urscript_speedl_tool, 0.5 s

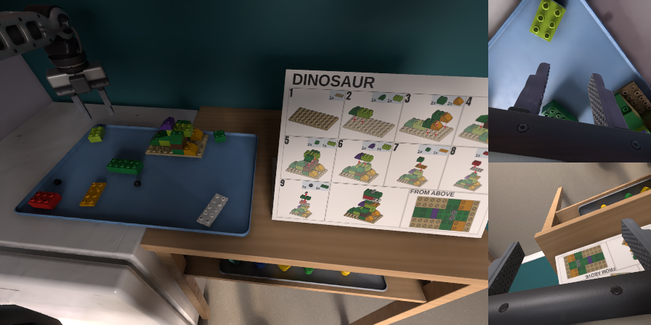R 351 201 61, 0 100 0, -97 0 26, 110. L -387 334 509, 1 100 0, 88 0 48, 44. Base. Head 15 46. Camera 433, 0 72 70, 100 0 0

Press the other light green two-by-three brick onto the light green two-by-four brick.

speedl(in_tool([0.000, 0.000, 0.000, 0.00, 0.00, 0.00]), a=5) # right
rq_move(0) # right
speedl(in_tool([0.048, -0.075, 0.062, 0.02, 0.00, 0.47]), a=5) # left
rq_move(152) # left
set_base([0.000, 0.000, 0.000])
set_head([0.00, 0.00])
